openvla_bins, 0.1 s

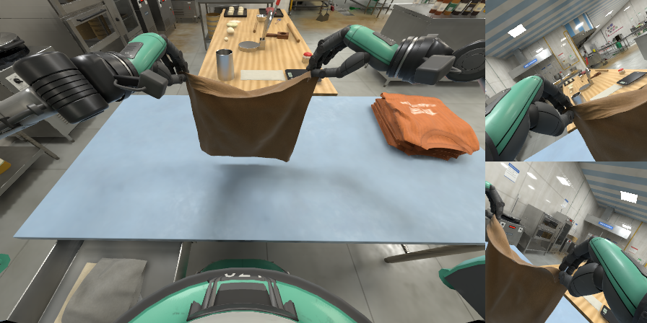R 167 -208 371, -55 11 83, -43 -89 -16, 0, tips 17 45 121, 21 59 125, 4 59 124, -13 55 122, -28 57 109. L -140 -200 374, 25 -6 97, -11 99 9, 0, tips 16 -43 122, 21 -58 125, 4 -56 124, -13 -53 122, -27 -55 109. Base. Head 0 48. Camera 1333, 0 -61 -80

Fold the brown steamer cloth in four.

128 129 130 128 128 128 1 128 128 128 128 128 128 128 128 128 128 128 128 128 128 128 128 129 129 128 128 128 0 128 128 128 128 128 128 128 128 128 128 128 128 128 128 128 128 128 128 128 128
